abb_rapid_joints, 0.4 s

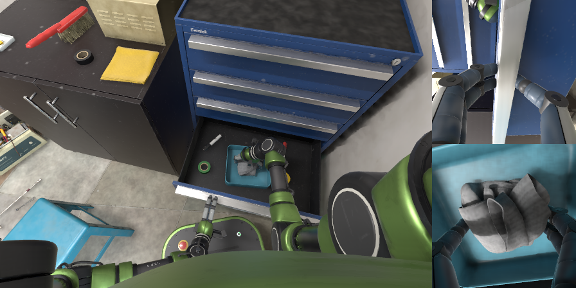R joints 13 -6 86 41 -74 88, 445 -234 38, 6 -3 -100, -37 -93 0, 93, tips 0 -56 146, 12 54 147, -12 54 147. L joints -89 -26 92 -52 -55 91, 283 -34 120, 91 -41 -7, -6 3 -100, 13, tips 0 15 144, 12 -15 145, -12 -15 145. Torso joints 351. Base. Camera 94 -12 979, 46 -8 -89, -18 -98 0
T_ROB_R: MoveAbsJ [12.6,-5.6,85.6,40.8,-73.5,87.7], vmax, fine, tool0;
T_ROB_R: g_MoveTo 93.4;
T_ROB_R: Set_thumb [0.0,-56.0,145.9];
T_ROB_R: Set_index [11.5,54.5,147.0];
T_ROB_R: Set_middle [-11.5,54.5,146.8];
T_ROB_L: MoveAbsJ [-88.5,-26.3,91.9,-52.2,-54.9,91.4], vmax, fine, tool0;
T_ROB_L: g_MoveTo 13.1;
T_ROB_L: Set_thumb [0.0,14.8,143.9];
T_ROB_L: Set_index [11.5,-15.4,145.1];
T_ROB_L: Set_middle [-11.5,-15.4,145.0];
Set_torso [350.8];
Set_base [0.0,0.0,0.0];

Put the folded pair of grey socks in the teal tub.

T_ROB_R: MoveAbsJ [12.5,-7.6,96.4,39.4,-80.2,93.6], vmax, fine, tool0;
T_ROB_R: g_MoveTo 94.1;
T_ROB_R: Set_thumb [0.0,-56.0,146.0];
T_ROB_R: Set_index [11.5,54.5,146.9];
T_ROB_R: Set_middle [-11.5,55.3,146.7];
T_ROB_L: MoveAbsJ [-88.5,-26.6,92.4,-51.0,-55.1,90.7], vmax, fine, tool0;
T_ROB_L: g_MoveTo 0.0;
T_ROB_L: Set_thumb [0.0,-3.2,135.0];
T_ROB_L: Set_index [11.5,-1.0,139.5];
T_ROB_L: Set_middle [-11.5,-1.2,139.7];
Set_base [-0.1,0.0,0.0];
